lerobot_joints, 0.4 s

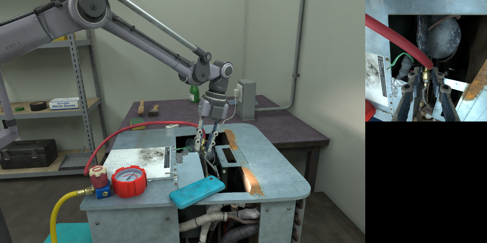R joints -29 69 122 5 104 112, 498 298 6, -25 -4 -97, 96 12 -25, 24. Camera 418 -401 332, 2 94 -33, 100 -4 -5
{"j1.pos": -28.9, "j2.pos": 69.5, "j3.pos": 122.3, "j4.pos": 5.1, "j5.pos": 103.6, "j6.pos": 112.2, "grip.pos": 22}

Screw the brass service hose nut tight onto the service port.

{"j1.pos": -29.3, "j2.pos": 66.0, "j3.pos": 125.8, "j4.pos": 3.8, "j5.pos": 99.8, "j6.pos": 112.3, "grip.pos": 10}
